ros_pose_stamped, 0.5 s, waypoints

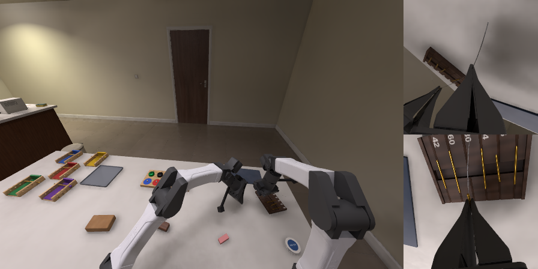R 418 -318 61, 12 6 -99, -94 -30 -14, 3. L 374 -172 40, 3 -65 -76, 74 52 -42, 0. Camera -69 5 672, 87 5 -48, 5 -100 0
right_pose: {position: {x: 0.4179, y: -0.3176, z: 0.0611}, orientation: {x: -0.806, y: 0.587, z: -0.032, w: 0.062}}
right_gripper: {position: 0.0028}
left_pose: {position: {x: 0.3737, y: -0.1725, z: 0.0397}, orientation: {x: 0.377, y: 0.858, z: -0.314, w: 0.154}}
left_gripper: {position: 0.0000}

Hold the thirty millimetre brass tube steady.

right_pose: {position: {x: 0.4380, y: -0.3524, z: 0.0498}, orientation: {x: -0.801, y: 0.598, z: 0.008, w: 0.005}}
right_gripper: {position: 0.0015}
left_pose: {position: {x: 0.3737, y: -0.1726, z: 0.0397}, orientation: {x: 0.377, y: 0.857, z: -0.314, w: 0.154}}
